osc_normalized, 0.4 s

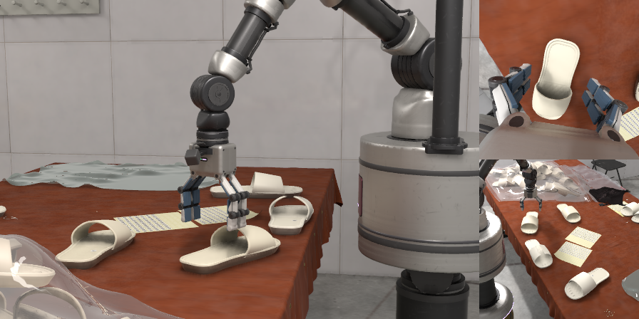R 417 324 91, 0 0 -100, 93 -36 0, 108. Camera -63 1650 428, 30 -94 -15, -95 -30 -1

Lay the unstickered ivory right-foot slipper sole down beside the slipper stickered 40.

[-0.002, 0.002, -0.036, 0.000, 0.000, 0.000, -0.80]
